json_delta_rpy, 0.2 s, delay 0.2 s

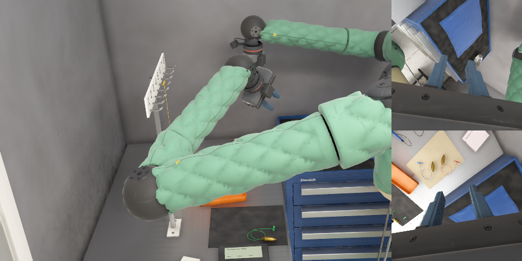R 745 -399 319, 7 1 -100, 4 -100 -1, 42. L 541 -132 388, -13 -68 -72, -21 -69 69, 32. Base. Camera -105 1232 1055, 51 -74 -44, -85 -52 -10

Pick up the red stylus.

{"right": {"position": {"x": 36.0, "y": 21.7, "z": -23.5}, "rotation": {"roll": 0.5, "pitch": -1.1, "yaw": 0.6}}, "left": {"position": {"x": 26.2, "y": -1.7, "z": -31.0}, "rotation": {"roll": -3.0, "pitch": -1.5, "yaw": 2.2}}}
